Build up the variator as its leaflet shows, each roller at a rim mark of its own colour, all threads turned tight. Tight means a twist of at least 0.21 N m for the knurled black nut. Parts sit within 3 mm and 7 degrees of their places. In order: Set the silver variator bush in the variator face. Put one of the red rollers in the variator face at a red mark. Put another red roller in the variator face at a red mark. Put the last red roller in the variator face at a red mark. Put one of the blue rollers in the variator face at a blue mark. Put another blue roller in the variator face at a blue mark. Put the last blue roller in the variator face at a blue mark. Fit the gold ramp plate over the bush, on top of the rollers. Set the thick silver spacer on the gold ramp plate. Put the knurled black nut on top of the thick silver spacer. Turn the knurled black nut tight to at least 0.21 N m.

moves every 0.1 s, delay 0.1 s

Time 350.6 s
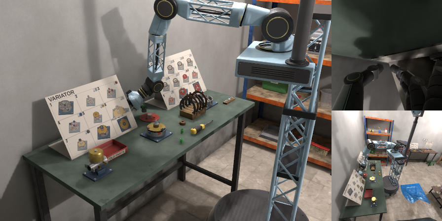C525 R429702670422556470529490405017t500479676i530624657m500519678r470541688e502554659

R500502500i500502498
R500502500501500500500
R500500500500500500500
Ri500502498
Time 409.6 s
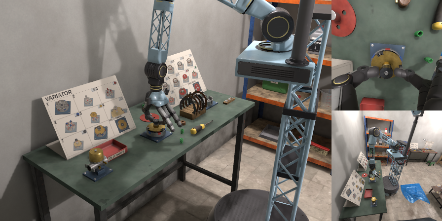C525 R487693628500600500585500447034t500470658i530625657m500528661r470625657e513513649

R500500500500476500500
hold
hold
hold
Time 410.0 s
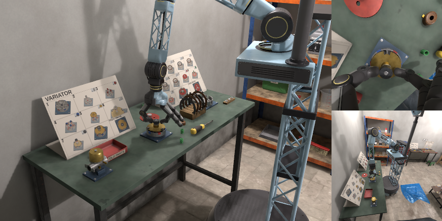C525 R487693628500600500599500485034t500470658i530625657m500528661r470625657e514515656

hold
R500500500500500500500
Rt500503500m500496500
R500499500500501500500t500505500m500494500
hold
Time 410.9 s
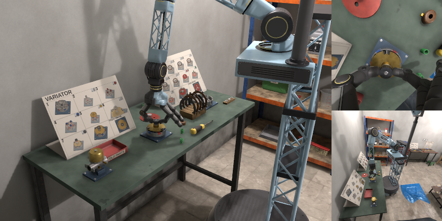C525 R487693628500600500598500479028t500471659i530625657m500522661r470625657e513514655

R499500499500555500500i500492506r500490508
R499499499500556500500t500507497i500492506m500490495r500493505
R499499500501556500500i500492506m500490496r500495503
R499499500501557500500i500492505r500498501
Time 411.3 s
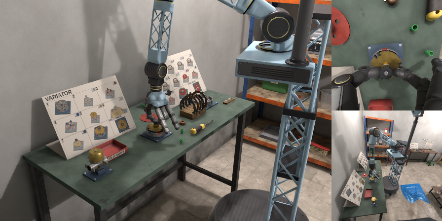C525 R487693628500600499560500420026t500473658i530616664m500522660r470611668e512512645

R499499500500557500500i500492505r500501499
R499499501500556500500i500492505
R499499501500556500500i500492505r500504497
R499500501500557499500i500492505m500489495
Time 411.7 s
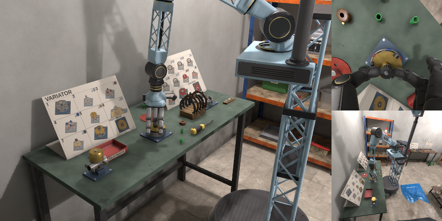C525 R487693628500600500484500401026t500473658i530607670m500523660r470603673e512511636

R499500501500557500500i500491504
R499499502500556500500
R500499502500556500500i500495502
R500500502500556499500
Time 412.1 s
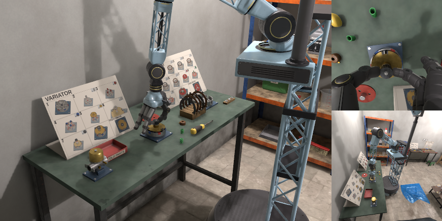C525 R486693628500600500418500443026t500473658i530596675m500522660r470602674e511511630

R500500502500557499500
R500499502500557500500
R501499502500556500500
R501499502500556500500
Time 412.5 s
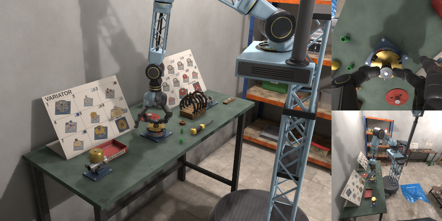C525 R486693628500600500402500519026t500473658i530595676m500522660r470602674e511511625

R501500502500557500500
R501500502500557500500
R502499502500556500500
R502499501499556500500
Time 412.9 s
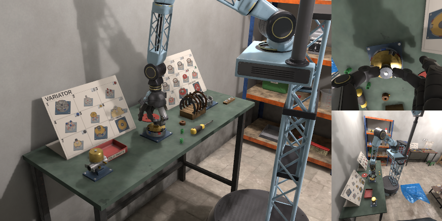C525 R486693628500600500445500584026t500473658i530595676m500522660r470602674e511512619

R502500501499556500500
R502500501500556500500
R502499500500556500500
R501499500500556500500e502506467
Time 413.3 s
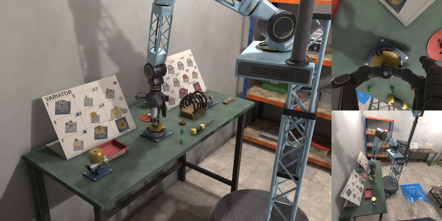C525 R487693628500600500522500598026t500472658i530595676m500521660r470602674e511512612

R501499500500554500500
R501499499501552500500
R501499499500549500500
R500499500500547500500
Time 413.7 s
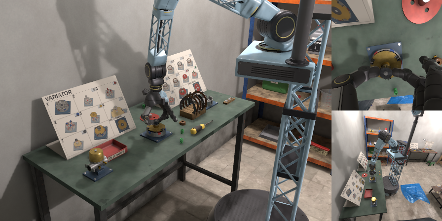C525 R487693628500600500584500555026t500472658i530595676m500521660r470602674e512515599

R500499500500534500500
hold
R499499500500503500500
hold
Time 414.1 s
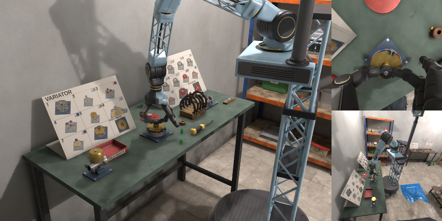C525 R487693628500600500599500510026t500473658i530595676m500522660r470602674e513518593

R500499500
Rt500504498m500493497r500504498
R500499500500497500500t500501500m500498500r500501499
R500499500500491500500t500499500m500501500r500501500
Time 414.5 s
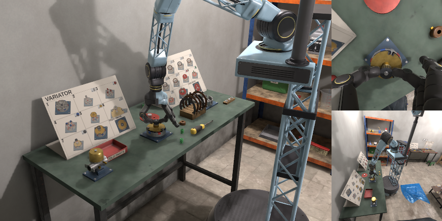C525 R487693628500600500599500510026t500473658i530595676m500522660r470602674e513518592

R500499500500475500500r500499501
R500500500500460500500t500499499m500500499r500496503e498494518
R500500501500452500500t500499499m500500499r500497502
R500500500500450500500t500496500i500505497m500504500r500504498
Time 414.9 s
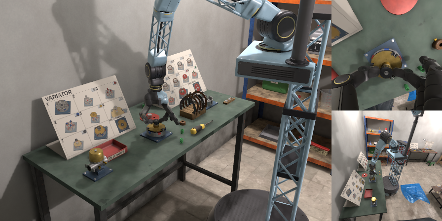C525 R487693628500600500591500540030t500471658i530595676m500524661r470602674e512516596

R500500500500448500500m500504500
R500500501500445500500t500498500i500505498m500504500
R500500501500444500500t500501500i500511494m500501499r500509494
R500499500499444500500i500514492r500515489
